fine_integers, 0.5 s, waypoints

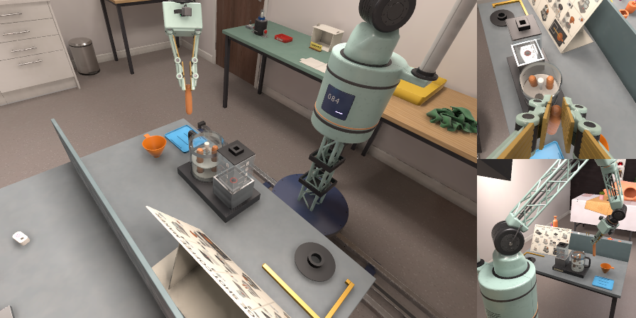R 671 -286 337, 27 48 -84, 88 -48 1, 17. Camera 1118 428 767, -53 -52 -68, -75 66 7
67098,-28602,33672,-23793,-14093,-7197,1660

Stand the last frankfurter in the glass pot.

67220,-18835,33248,-24974,-12249,-7675,1631
